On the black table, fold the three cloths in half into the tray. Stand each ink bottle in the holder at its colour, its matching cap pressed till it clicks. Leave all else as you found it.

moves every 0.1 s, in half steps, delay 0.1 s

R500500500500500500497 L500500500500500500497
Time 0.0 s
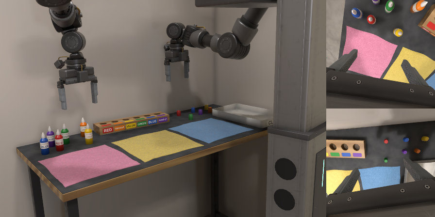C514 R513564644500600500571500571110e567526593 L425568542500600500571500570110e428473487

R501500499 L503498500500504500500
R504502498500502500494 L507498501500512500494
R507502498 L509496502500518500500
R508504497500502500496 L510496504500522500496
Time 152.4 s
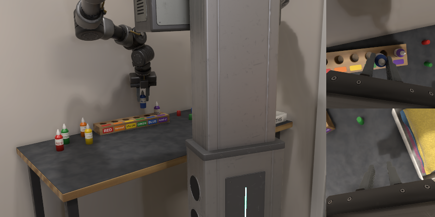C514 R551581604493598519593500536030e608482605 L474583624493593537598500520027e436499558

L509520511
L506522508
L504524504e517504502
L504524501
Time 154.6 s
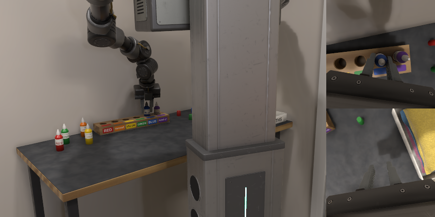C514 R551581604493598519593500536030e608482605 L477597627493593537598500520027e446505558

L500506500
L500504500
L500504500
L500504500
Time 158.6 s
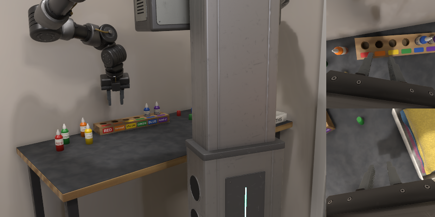C514 R551581604493598519593500536030e608482605 L446580596491593537597500523038e403498539

L444498454500496500500
L447498454
L446500453
L444500454497498500500
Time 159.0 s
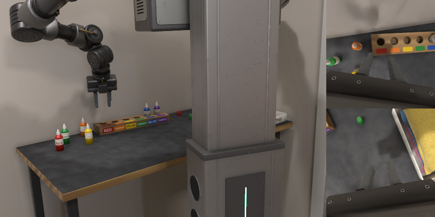C514 R551581604493598519593500536030e608482605 L434580587491593537597500525038e393497528

L447500457e462484449
L449500458500498500500e464482448
L451500458
L453500460500498500500
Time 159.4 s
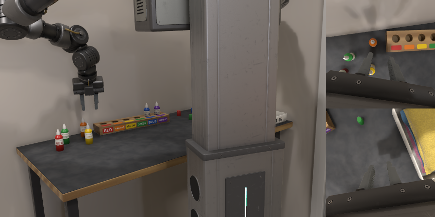C514 R551581604493598519593500536030e608482605 L423580578490593536597500526038e385494516

L454502461
L457504464
L457506466
L460506469500498500500
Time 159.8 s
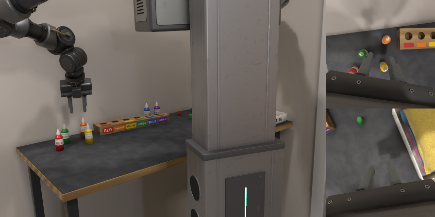C514 R551581604493598519593500536030e608482605 L414580570490593536596500527038e380492505

L465506470
L468504473
L472506474
L476506478
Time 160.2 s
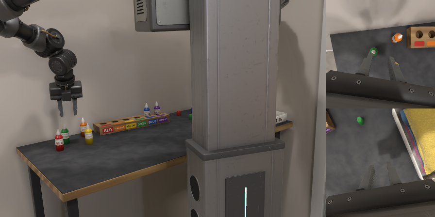C514 R551581604493598519593500536030e608482605 L406581564490593536596500528038e376490496

L479504484
L487502491
L496500496
hold
